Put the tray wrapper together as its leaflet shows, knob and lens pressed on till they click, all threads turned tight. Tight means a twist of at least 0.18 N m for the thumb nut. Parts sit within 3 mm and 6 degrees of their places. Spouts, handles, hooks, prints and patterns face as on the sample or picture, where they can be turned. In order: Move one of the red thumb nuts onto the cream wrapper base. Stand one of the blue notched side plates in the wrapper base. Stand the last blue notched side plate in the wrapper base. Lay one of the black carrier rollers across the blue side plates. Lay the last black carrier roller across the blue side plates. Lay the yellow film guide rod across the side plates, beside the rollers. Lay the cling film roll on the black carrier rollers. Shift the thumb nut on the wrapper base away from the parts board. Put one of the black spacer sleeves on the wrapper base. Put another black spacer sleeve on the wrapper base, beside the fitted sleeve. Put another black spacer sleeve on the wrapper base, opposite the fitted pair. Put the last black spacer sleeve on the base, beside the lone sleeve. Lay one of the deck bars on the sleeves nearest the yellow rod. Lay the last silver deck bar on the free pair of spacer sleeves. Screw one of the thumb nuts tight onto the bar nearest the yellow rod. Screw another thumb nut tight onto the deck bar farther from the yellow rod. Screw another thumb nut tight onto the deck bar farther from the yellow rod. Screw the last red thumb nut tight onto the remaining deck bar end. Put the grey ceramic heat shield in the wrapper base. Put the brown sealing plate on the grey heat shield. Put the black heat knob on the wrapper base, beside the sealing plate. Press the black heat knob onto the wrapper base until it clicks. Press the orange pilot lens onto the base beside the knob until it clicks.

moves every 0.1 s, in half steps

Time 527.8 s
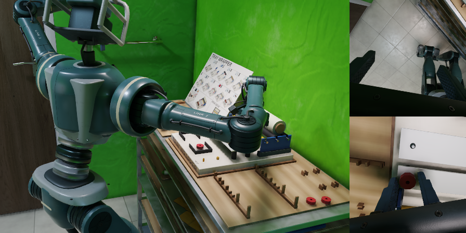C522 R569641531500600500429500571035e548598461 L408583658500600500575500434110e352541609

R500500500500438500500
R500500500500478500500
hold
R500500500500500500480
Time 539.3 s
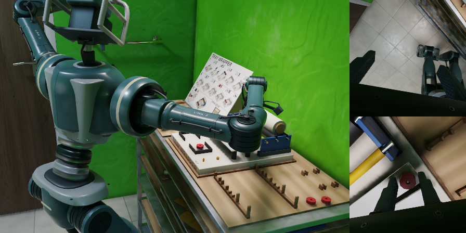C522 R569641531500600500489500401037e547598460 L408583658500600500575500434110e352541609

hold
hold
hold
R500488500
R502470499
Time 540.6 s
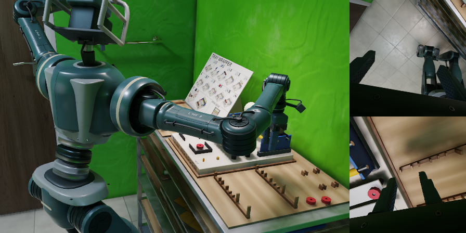C522 R581634512500600500519500402040e541595449 L408583658500600500575500434110e352541609

R549530424500464500500
R549530424500464500500
R549530424500464500500
R549530424499464498500
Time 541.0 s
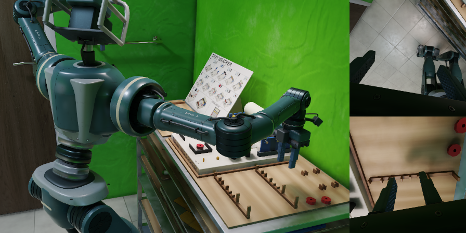C522 R593641493499600500547500412040e537593444 L408583658500600500575500434110e352541609

R549530424499464498500
R548528427499464498500
R542526434500468500500
R533522447500474500500
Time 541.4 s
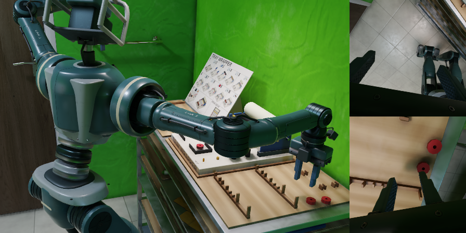C522 R603647477500600500568500427040e536593443 L408583658500600500575500434110e352541609

R523514465499482498500
R514508478499490498500
R507504490
R503502496500498500500
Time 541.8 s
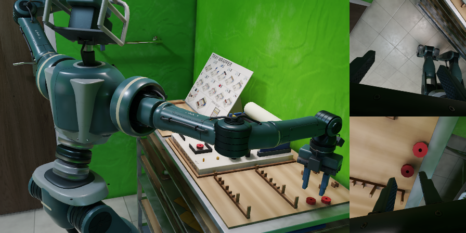C522 R606650472500600500574500433040e536593444 L408583658500600500575500434110e352541609

hold
hold
hold
hold
R499510503
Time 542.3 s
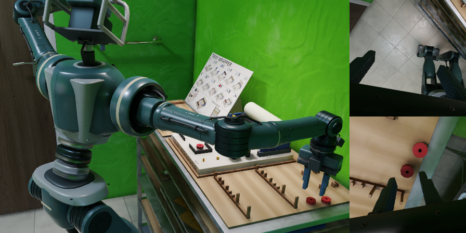C522 R606650472500600500575500434040e537593444 L408583658500600500575500434110e352541609

R499522503
R501536502
R501544502
R500538500
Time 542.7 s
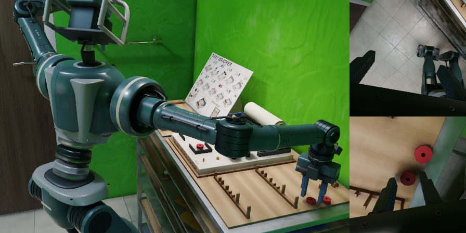C522 R606658472500600500575500434040e537594445 L408583658500600500575500434110e352541609

R500524500
R500510500
hold
hold
R500500500500500500476
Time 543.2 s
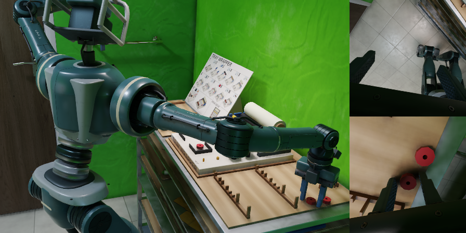C522 R606660472500600500575500434040e537594445 L408583658500600500575500434110e352541609

hold
hold
hold
hold
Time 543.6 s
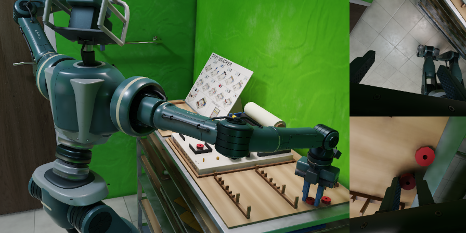C522 R606660472500600500575500434026e537594445 L408583658500600500575500434110e352541609

hold
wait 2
R498486501
R494470505500496500500
R477450522500488500500
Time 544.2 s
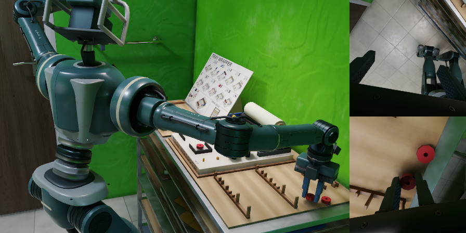C522 R605656473500600500576500436026e537594444 L408583658500600500575500434110e352541609

R462440542498480501500
R447444558498472501500e489496485
R435456570500466500500e490500487
R428468573501464502500e493502490
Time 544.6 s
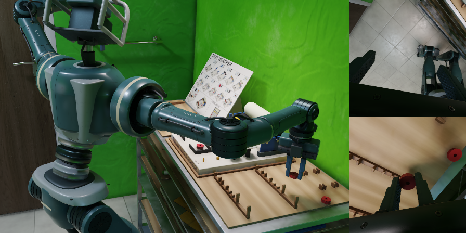C522 R593644487501600499589499454026e534592441 L408583658500600500575500434110e352541609

R427476576501464502500
R430480577501464502500
R428480578501462502500
R428478578501462502500
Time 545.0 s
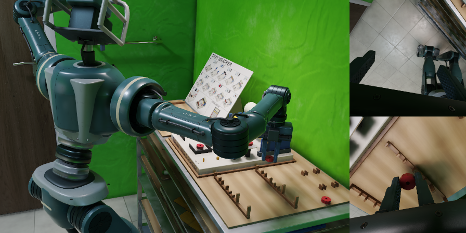C522 R580640501501600499597499477026e534593442 L408583658500600500575500434110e352541609

R429478575501462502500
R430480577501462502500
R431482574501464502500
R438488566500468500500
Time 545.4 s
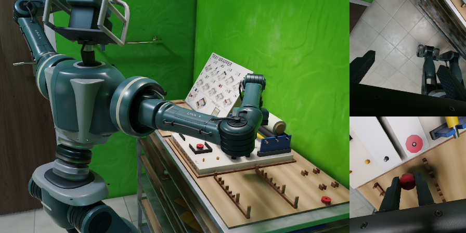C522 R562635520500600500600500508026e540594448 L408583658500600500575500434110e352541609

R448496555500474500500
R465504538501482502500
R481510522501490502500
R493508508
